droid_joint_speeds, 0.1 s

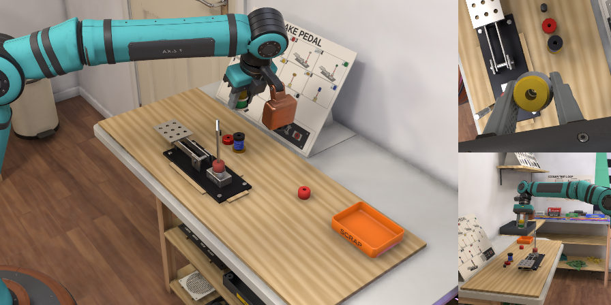R joints 49 16 75 23 100 67, 593 -491 212, 17 38 -91, 91 -41 0, 35. Camera -416 -1116 887, 69 45 -57, 54 -84 -1

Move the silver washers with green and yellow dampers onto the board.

[-0.05, 0.09, 0.19, 0.00, -0.28, -0.06, 0.78]
